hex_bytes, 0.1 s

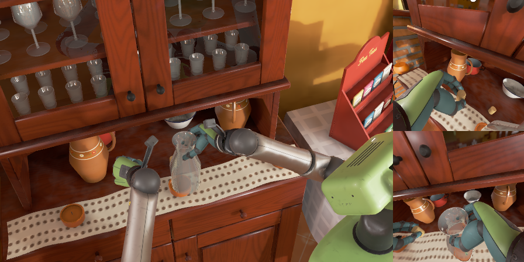R -69 1024 956, -74 67 -5, -6 1 100, 46, tips 14 15 125, 20 74 125, 5 78 126, -13 76 122, -27 69 110. L -211 1046 915, 22 73 65, 94 1 -33, 18, tips 15 -30 124, 24 -62 125, 6 -62 126, -10 -43 56, -22 -42 51. Camera 1249, -3 71 71, 100 4 0

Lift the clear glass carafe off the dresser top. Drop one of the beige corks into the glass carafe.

79D82E7977BE80E82FAC68008008008008008008008008008008008008008008008F28AC7D97717F4872F7E800800800800800800800800800800800800800800800
